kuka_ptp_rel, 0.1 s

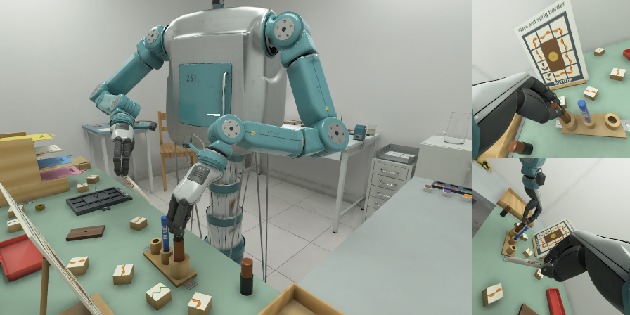R joints 28 49 -66 128 6 -42 38, 374 -80 179, 31 18 -93, 64 68 35, 8, tips 15 35 125, 22 57 125, 5 59 125. L joints 10 29 -33 114 4 -69 61, 438 170 122, 9 -23 -97, -97 -24 -3, 5, tips 15 -36 125, 25 -57 126, 6 -56 125. Torso joints 436. Base. Camera 803 512 417, -83 -48 -28, -50 87 1

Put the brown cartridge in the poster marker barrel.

R: GRIP(0.0)
L: GRIP(6.0)
L: SET_thumb({thumb_x 1.0, thumb_y 1.1, thumb_z 0.0})
L: SET_index({index_x 0.1, index_y -2.1, index_z 0.0})
L: SET_middle({middle_x 0.0, middle_y -2.0, middle_z 0.0})
